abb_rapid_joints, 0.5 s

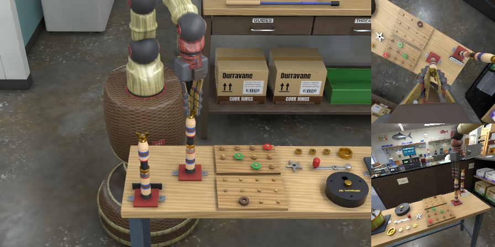R joints 1 5 19 80 0 74 -12, 602 -4 279, 2 0 -100, 19 -98 0, 17. Torso joints 52. Base. Camera 1798 -462 1153, -76 28 -59, 34 94 0
MoveAbsJ [0.6,5.3,18.9,80.2,0.1,74.3,-11.7], vmax, fine, tool0;
g_MoveTo 16.8;
Set_torso [52.2];
Set_base [0.0,0.0,0.0];

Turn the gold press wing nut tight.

MoveAbsJ [0.7,5.2,18.9,80.4,0.1,74.6,51.6], vmax, fine, tool0;
g_MoveTo 8.9;
Set_base [-0.1,0.1,0.0];
